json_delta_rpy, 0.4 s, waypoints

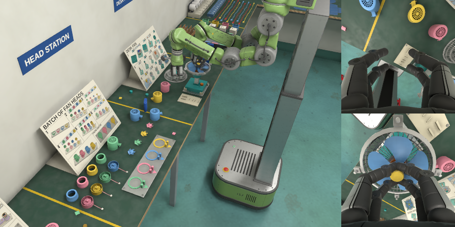R 469 -23 183, 4 -9 -100, 68 73 -4, 0, tips 19 -7 143, 18 2 143, -18 5 146, -18 -5 146. L 526 215 219, 0 0 -100, 50 -87 0, 39, tips 18 28 146, 18 -27 147, -18 -28 146, -18 28 147. Base. Camera 3 1636 1197, 28 -72 -64, -92 -38 3

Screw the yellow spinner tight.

{"right": {"position": {"x": -2.2, "y": 1.6, "z": 0.4}, "rotation": {"roll": -0.9, "pitch": -0.5, "yaw": 0.0}, "thumb": {"thumb_x": -0.2, "thumb_y": 30.0, "thumb_z": -21.1}, "index": {"index_x": 0.0, "index_y": -40.0, "index_z": -35.1}, "middle": {"middle_x": 0.0, "middle_y": -48.0, "middle_z": -44.0}, "ring": {"ring_x": 0.0, "ring_y": 47.0, "ring_z": -43.0}}, "left": {"position": {"x": 0.1, "y": 0.1, "z": 0.2}, "rotation": {"roll": 0.1, "pitch": 0.0, "yaw": 0.0}, "thumb": {"thumb_x": -0.3, "thumb_y": -0.5, "thumb_z": 0.6}, "index": {"index_x": 0.0, "index_y": 0.5, "index_z": 0.5}, "middle": {"middle_x": 0.0, "middle_y": -0.4, "middle_z": -0.1}, "ring": {"ring_x": 0.0, "ring_y": 0.3, "ring_z": -0.6}}}
